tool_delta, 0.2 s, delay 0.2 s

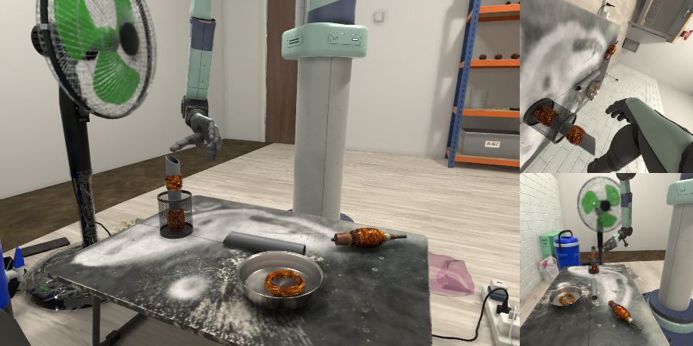R -172 173 843, -36 34 -87, 93 11 -35, 91, tips 15 -6 124, 21 100 125, 4 99 125, -13 100 122, -28 99 105. Camera 622, 0 26 97, 100 -1 0

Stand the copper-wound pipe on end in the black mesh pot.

R496499496500500500499t500500500i500500500m500500500r500500500l500500500
